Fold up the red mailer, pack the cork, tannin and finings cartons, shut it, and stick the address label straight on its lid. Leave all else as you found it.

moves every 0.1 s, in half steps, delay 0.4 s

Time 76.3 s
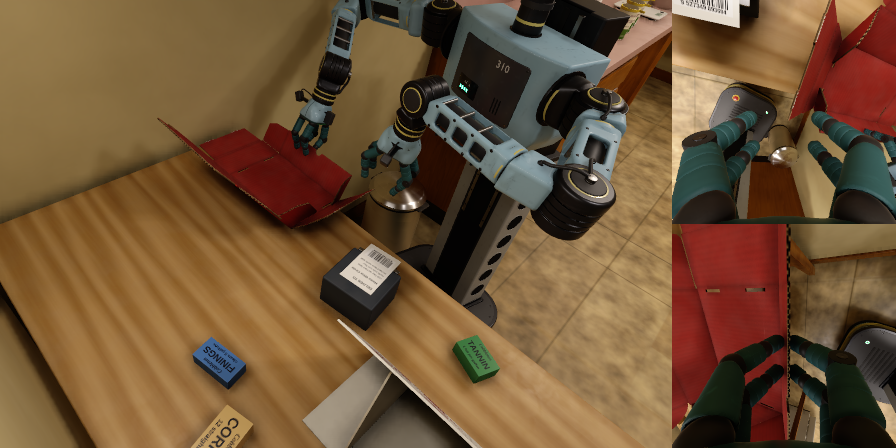C545 R498678500473593475568537563001t519493631i519511631m481511631r481493631e528607586 L542651440486598515415480549056t519536631i519464631m481464631r481536631e602605376

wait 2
R504498498
R514498488
R527498475
R536498467500498500500e479498475
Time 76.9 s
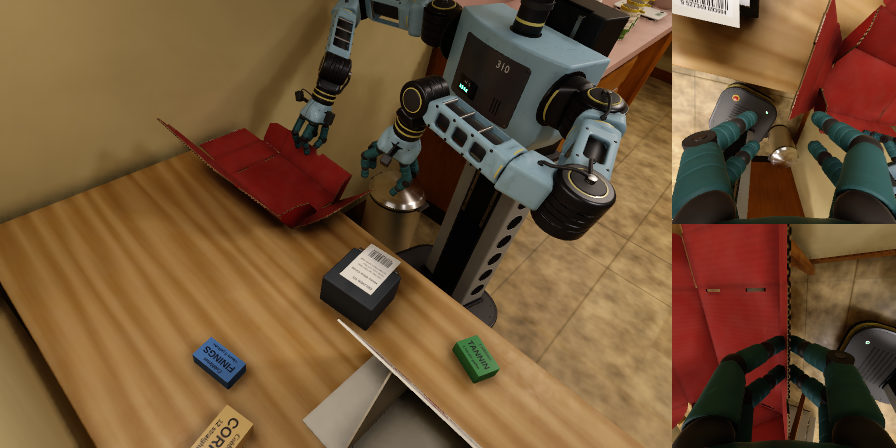C545 R498678500473593475568537563000t519496630i519508630m481509630r481496630e528607586 L542651440486598515415480549056t519536631i519464631m481464631r481536631e602605376

R540498465
R540498465
R542500467
R542500467
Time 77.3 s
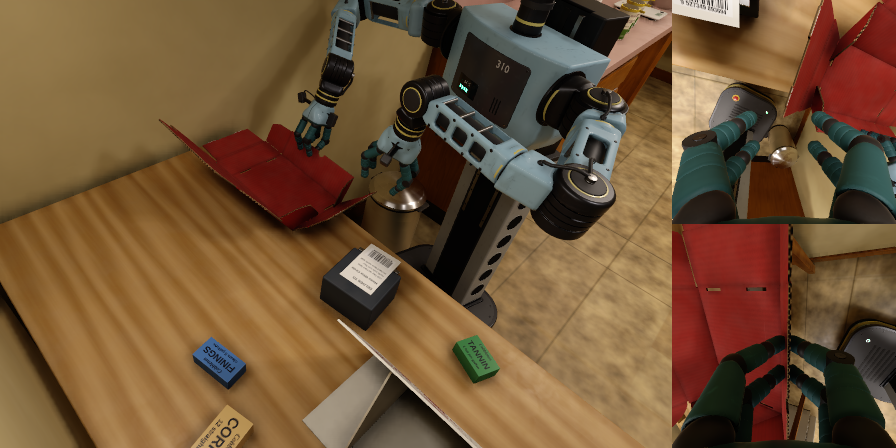C545 R500678498473593475568537563000t519496630i519509630m481508630r481496630e528608585 L542651440486598515415480549056t519536631i519464631m481464631r481536631e602605376

R540500465500498500500
R540498465
R540498465
R540498465
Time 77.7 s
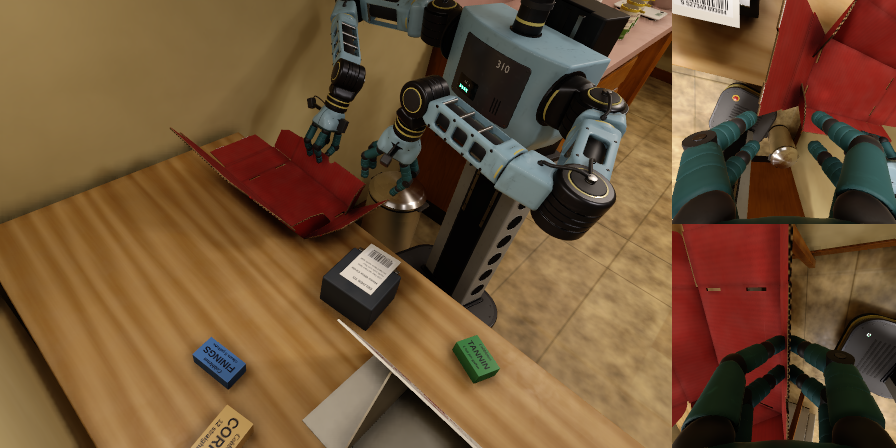C545 R507678492473593474568537564000t519496630i519509630m481508630r481496630e524608580 L542651440486598515415480549056t519536631i519464631m481464631r481536631e601605376

R538500468500498500500i500467476
R526498477
R514498488
hold
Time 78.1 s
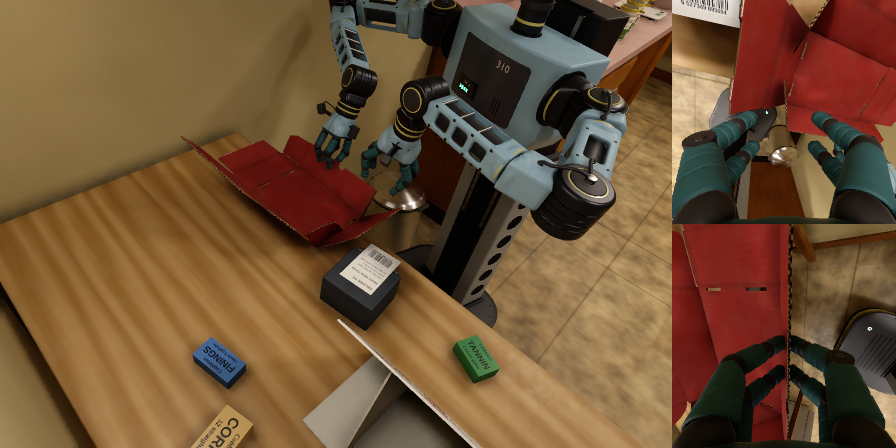C545 R514678485473593475567537564000t519496630i519509630m481508630r481496630e519610573 L542651440486598515415480549056t519536631i519464631m481464631r481536631e601605376

hold
hold
Rt500511494i500482490m500482490r500516490 L490500503498484496500t500506500i500494500m500494500r500506500
Rt500499500i500500501m500501500r500501500 L478502505496468492500
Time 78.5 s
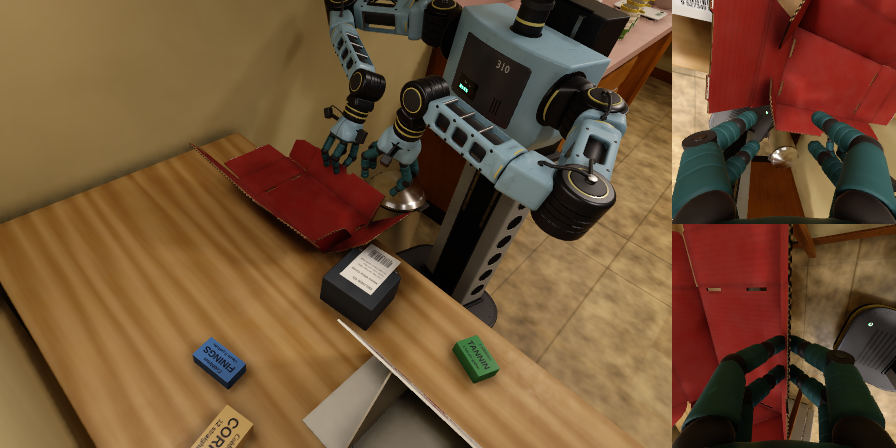C545 R517678482473593474567537564000t519496630i519508630m481508630r481496630e518611569 L542651440486598515415480549056t519536631i519464631m481464631r481536631e601605376

Rt500498500i500502500m500502500r500498500 L470502509495458491500
R502500501t500496500i500504500m500504500r500496500 L467502510495454491500
Rt500488500i500510499m500510500r500488500 L467502510495454491500
Rt500484500i500514499m500514500r500483500 L467502510494454488500m500499500r500501500
Rt500488501i500509500m500509500r500488500 L469502511494456488500
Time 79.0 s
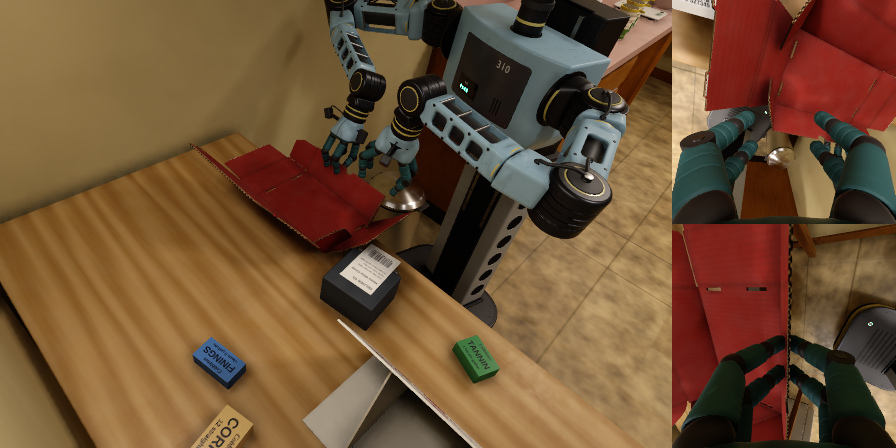C545 R518678482473593474567537564000t519495630i519509631m481509630r481495630e518611569 L540651440487598513411483542064t519540631i519461631m481461631r481539631e599605377

L467502510493456489500
Ri500500501r500498501 L467502510495456491500
L468504508495454491500
L467510507496454492500
